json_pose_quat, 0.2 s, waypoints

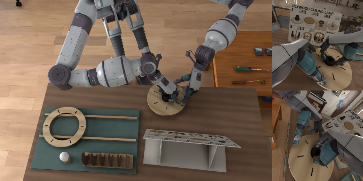R 646 -39 79, 0 0 -100, 88 47 0, 41, tips 22 27 153, 34 88 154, 9 90 154. L 660 32 79, -14 -63 -77, -98 21 0, 85, tips 22 13 152, 22 -130 153, 8 -54 93. Base. Camera 1276 -447 1394, -48 17 -86, 40 91 -4
{"right": {"position": [0.646, -0.039, 0.079], "rotation": [0.002, -0.517, -0.856, 0.000], "gripper": 0.041, "thumb": [0.022, 0.027, 0.153], "index": [0.034, 0.088, 0.154], "middle": [0.009, 0.090, 0.154]}, "left": {"position": [0.660, 0.032, 0.079], "rotation": [0.266, 0.589, -0.732, 0.214], "gripper": 0.085, "thumb": [0.022, 0.013, 0.152], "index": [0.022, -0.130, 0.153], "middle": [0.008, -0.054, 0.093]}, "base": [0.000, 0.000, 0.000]}

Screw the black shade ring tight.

{"right": {"position": [0.645, -0.039, 0.077], "rotation": [-0.001, -0.718, -0.696, -0.002], "gripper": 0.026, "thumb": [0.023, 0.043, 0.150], "index": [0.032, 0.078, 0.152], "middle": [0.009, 0.083, 0.152]}, "left": {"rotation": [0.269, 0.590, -0.732, 0.212], "gripper": 0.084}}
